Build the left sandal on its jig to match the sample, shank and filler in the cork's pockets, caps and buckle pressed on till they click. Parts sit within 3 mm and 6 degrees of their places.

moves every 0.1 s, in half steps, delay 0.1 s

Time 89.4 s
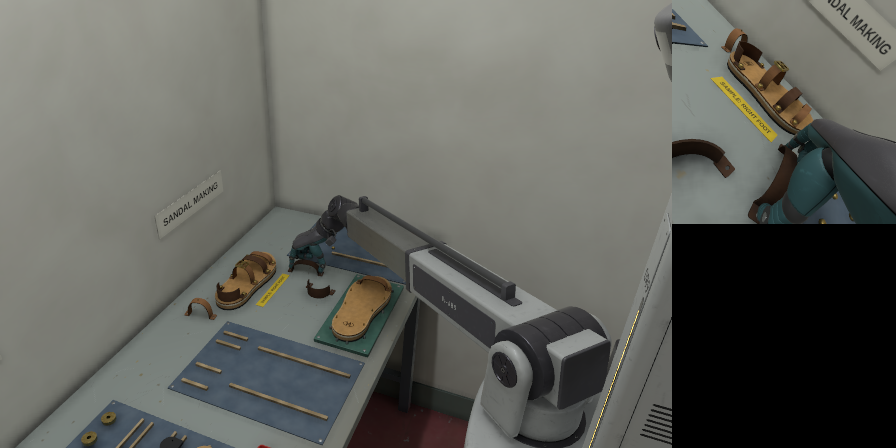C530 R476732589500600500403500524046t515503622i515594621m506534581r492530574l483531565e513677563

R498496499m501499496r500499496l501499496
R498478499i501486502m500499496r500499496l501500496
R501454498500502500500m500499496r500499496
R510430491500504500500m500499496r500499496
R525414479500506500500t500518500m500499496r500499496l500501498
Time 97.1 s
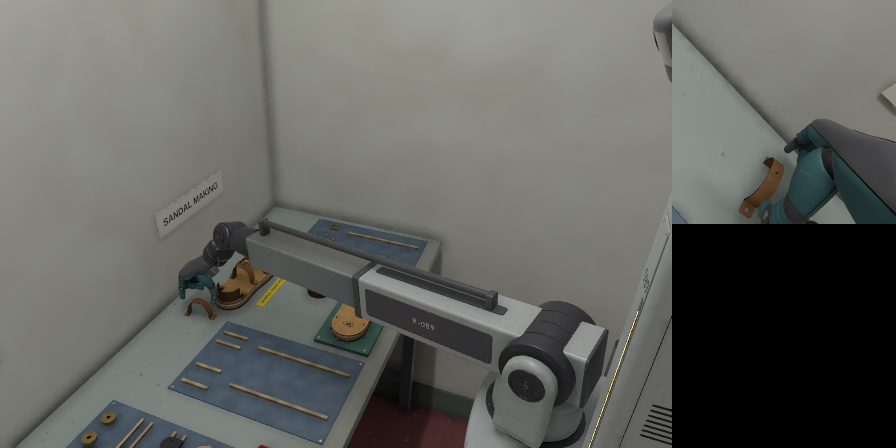C530 R406722541500600500403500524044t515505622i515591622m506536586r491531578l482532570e452669522

hold
R500500500
hold
R501508498500498500500
R501520496
R503526497
R501526498
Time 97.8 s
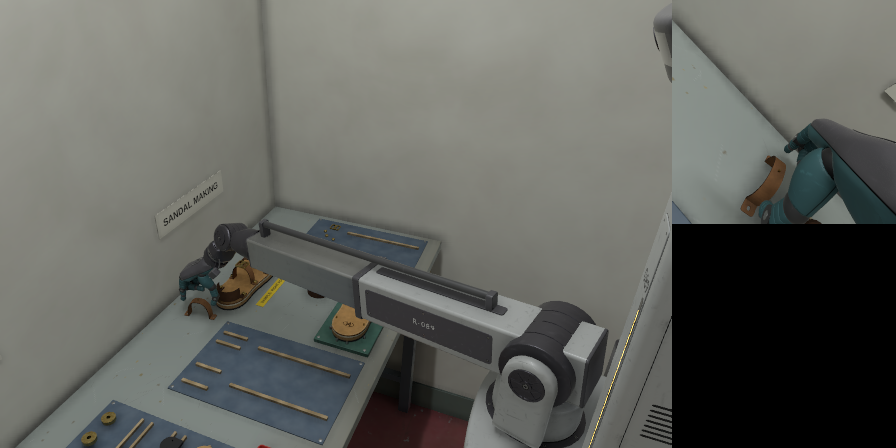C530 R406725541500600500403500523044t515505622i515591622m506536586r491531578l482532570e453671522

R500520500
hold
hold
Rt500501500i500498500
Rt500504500i500495501
Rt500508500i499492501
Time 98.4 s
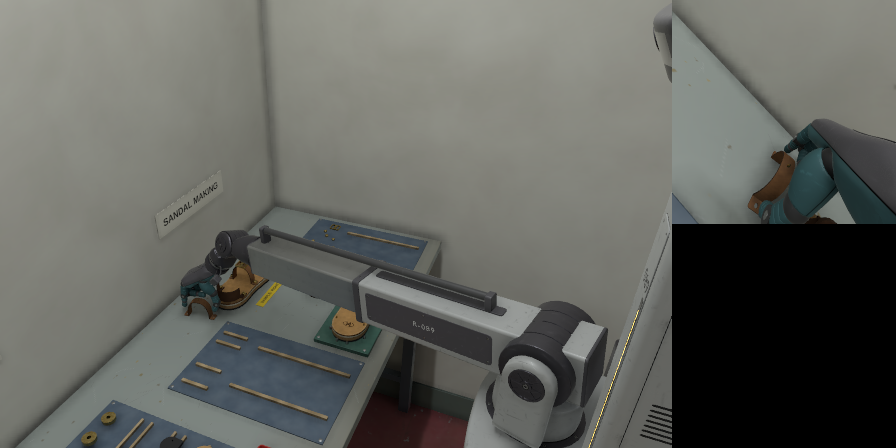C530 R406728541500600500403500523044t515505622i515590622m506536586r491531578l482532570e453674522

Rt500510500i499490501
Rt500508500i500496500
Rt500506500i500497500
Rt501498500i501497500r500500499
Rt501503499i501489500m501498496r500499496l501500497
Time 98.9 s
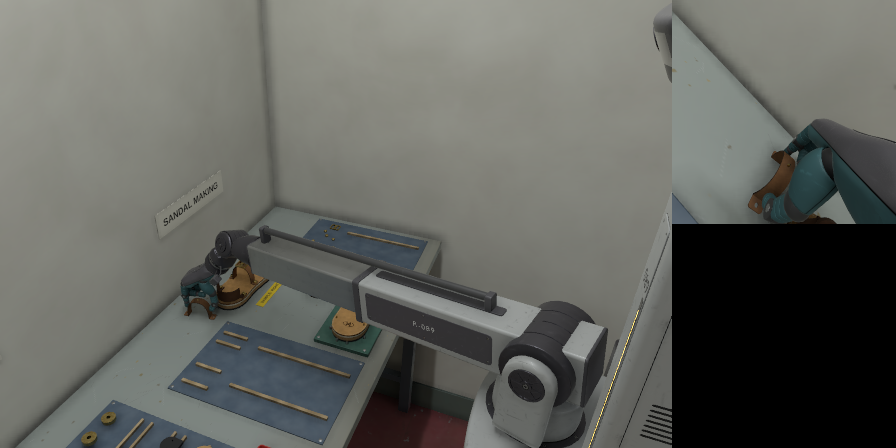C530 R406728541500600500403500523032t515513622i515583623m506537587r491531578l482532570e453674522

Rt501509499i501484500l501499496
Rt501512499i501487500m501498496r500499496l502499496
Rt501518497i501483498m500498496r500499496l502499496
Rm500498496r500499496l501500496
Rm500499496r500499496l501499496
